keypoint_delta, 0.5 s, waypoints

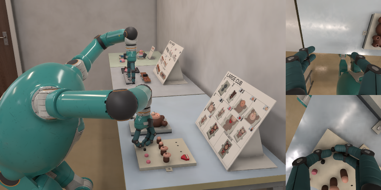R -6 584 1052, 1 100 1, 68 -1 74, 4, tips 0 -12 129, 12 11 130, -12 6 130. L -66 402 1488, 0 100 0, 14 0 -99, 94, tips 0 56 146, 12 -55 147, -12 -55 147. Base. Camera 596, -1 32 95, 100 2 0

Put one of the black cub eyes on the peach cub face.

R500483500503500503497501497t500504499i500495499m500500499 L500500500501500495500500504t500501500i500500500m500500500 B500500500
